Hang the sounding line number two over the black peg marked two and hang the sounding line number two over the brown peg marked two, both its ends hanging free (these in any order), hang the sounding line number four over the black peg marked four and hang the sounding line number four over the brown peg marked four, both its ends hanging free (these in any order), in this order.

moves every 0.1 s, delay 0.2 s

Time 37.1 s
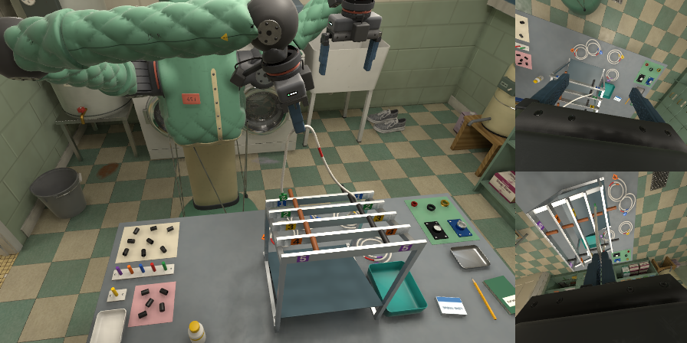C542 R522590383530595503489500599004e383555405 L556584437500600500598500519110e603533555

hold
hold
hold
hold
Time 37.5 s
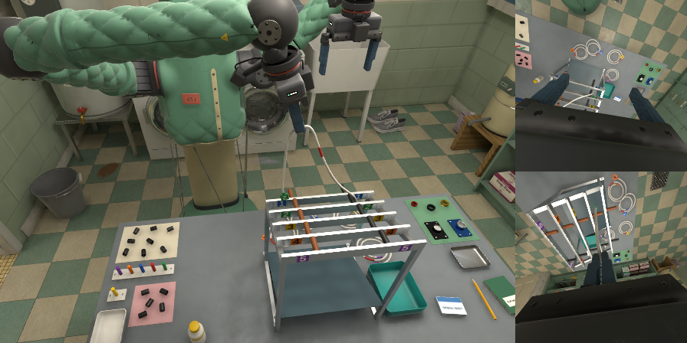C542 R522590383530595503489500599004e383555405 L556584437500600500598500519110e603533555

R499499502
R500501503
R501505503
R501510503
R500515503
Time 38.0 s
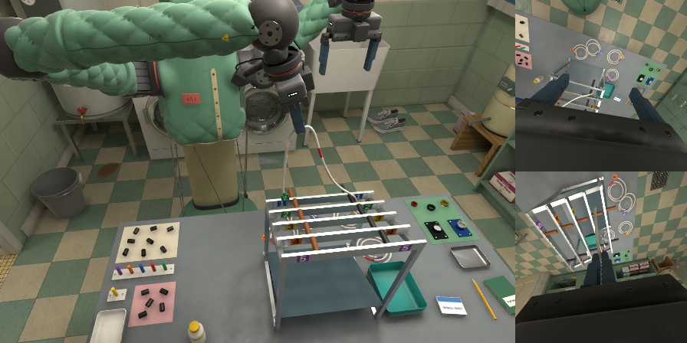C542 R523591383530595503489500599004e383555405 L556584437500600500598500519110e603533555

R499518502
R499521501e504511494
R498523501e504511494
R498525501e503514492
